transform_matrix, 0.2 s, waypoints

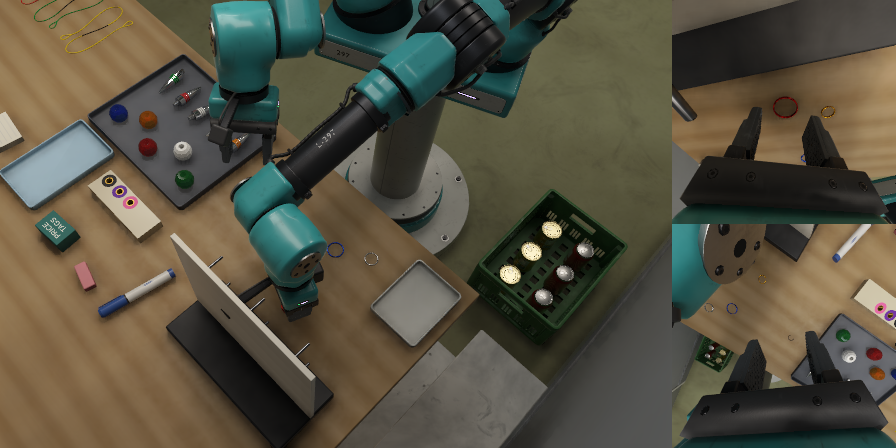R 656 -136 202, 31 11 -95, 34 -94 0, 51. L 792 -3 46, 0 0 -100, -70 -71 0, 52. Camera 1118 165 972, -45 -15 -88, -38 92 4
right matrix: 0.890 0.338 0.306 0.656 0.320 -0.941 0.108 -0.136 0.324 0.002 -0.946 0.202; gripper: 0.051
left matrix: 0.712 -0.702 0.005 0.792 -0.702 -0.712 -0.001 -0.003 0.004 -0.002 -1.000 0.046; gripper: 0.052

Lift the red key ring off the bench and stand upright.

right matrix: 0.891 0.337 0.305 0.656 0.319 -0.942 0.107 -0.136 0.323 0.002 -0.946 0.202
left matrix: 0.712 -0.702 0.007 0.792 -0.702 -0.712 -0.003 -0.006 0.007 -0.003 -1.000 0.043
